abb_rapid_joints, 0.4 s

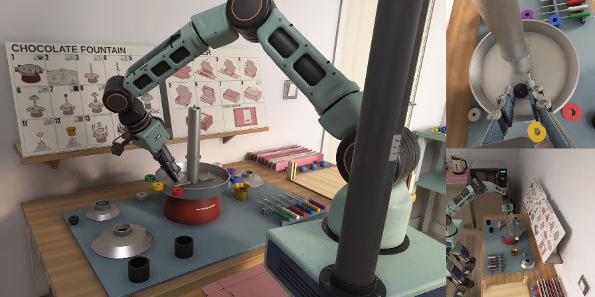R joints -21 47 27 86 -53 77 137, 529 199 991, 20 -54 -82, -94 -35 0, 24. Torso joints 403. Base. Camera -390 497 1358, 86 -42 -29, -42 -90 5
MoveAbsJ [-20.9,46.5,26.6,86.0,-53.4,76.8,137.3], vmax, fine, tool0;
g_MoveTo 24.0;
Set_torso [403.3];
Set_base [0.0,0.0,0.0];

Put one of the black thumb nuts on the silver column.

MoveAbsJ [-21.0,46.8,26.5,86.0,-53.5,76.8,137.4], vmax, fine, tool0;
g_MoveTo 39.0;
